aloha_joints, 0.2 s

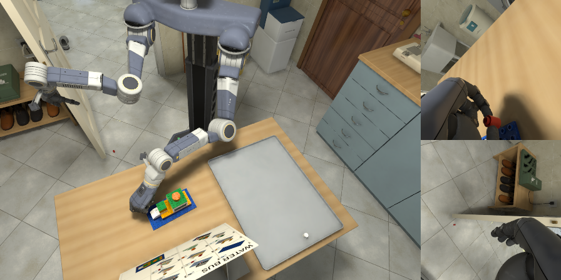R joints -15 81 68 76 -101 -99 11, 441 -410 1059, -43 26 -86, 9 -94 -33, 96, tips 15 -12 123, 21 106 124, 4 106 125, -13 107 122, -28 104 102. L joints 9 52 -44 57 23 -58 -4, 686 80 903, 15 18 -97, -87 49 -4, 3, tips 18 -34 106, 19 -59 108, 6 -44 63, -10 -43 56, -22 -42 51. Torso joints 619. Base. Camera 912 404 1845, -55 -18 -82, -36 93 4
[0.155, 0.912, -0.770, 1.002, 0.401, -1.018, -0.064, 0.03, 0.018, -0.034, 0.106, 0.019, -0.059, 0.108, 0.006, -0.044, 0.063, -0.010, -0.043, 0.056, -0.022, -0.042, 0.051, -0.268, 1.411, 1.194, 1.323, -1.767, -1.720, 0.190, 1.00, 0.015, -0.012, 0.123, 0.021, 0.106, 0.124, 0.004, 0.106, 0.125, -0.013, 0.107, 0.122, -0.028, 0.104, 0.102, 0.619, 0.000, 0.000, 0.000]

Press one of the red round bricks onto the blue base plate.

[0.154, 0.886, -0.769, 0.979, 0.391, -0.970, -0.071, 0.00, 0.019, -0.043, 0.102, 0.020, -0.050, 0.103, 0.006, -0.045, 0.063, -0.010, -0.042, 0.056, -0.021, -0.042, 0.051, -0.268, 1.411, 1.194, 1.322, -1.767, -1.721, 0.190, 1.00, 0.015, -0.012, 0.123, 0.021, 0.106, 0.124, 0.004, 0.106, 0.125, -0.013, 0.107, 0.122, -0.028, 0.104, 0.102, 0.619, 0.000, 0.000, 0.000]
